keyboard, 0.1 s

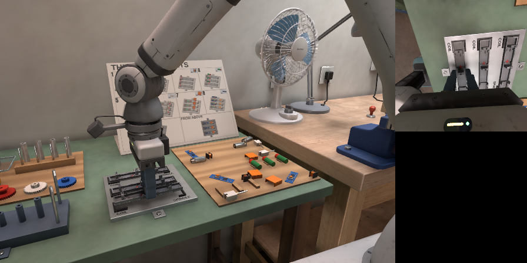R -103 295 474, 1 100 0, -40 0 92, 22. Camera 1172, 0 33 94, 100 0 0

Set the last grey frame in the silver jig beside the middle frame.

> f4 x22
